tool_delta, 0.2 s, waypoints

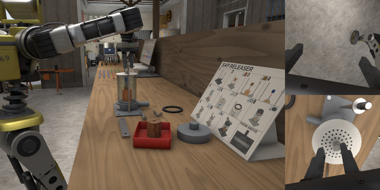R -74 103 1103, 0 100 0, -76 0 -65, 31. L -790 90 1381, 0 100 0, 70 0 -71, 110. Base. Camera 342, 0 23 97, 100 1 0

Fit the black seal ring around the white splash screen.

R523467499500500500510 L500500500 B500500500
